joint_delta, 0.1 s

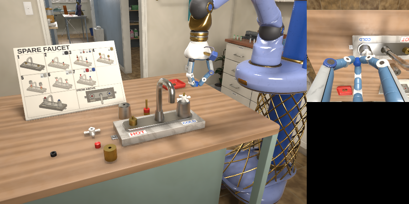R joints -25 47 -7 64 6 69 48, 610 208 1010, 0 0 -100, 86 -51 0, 14, tips 0 -16 144, 11 7 144, -13 8 144. Torso joints 580. Base. Camera 1046 881 1290, -34 -84 -41, -93 38 -1

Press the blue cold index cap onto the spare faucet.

R525546500402502551484487t500506497i491496495m509495495 B500500500
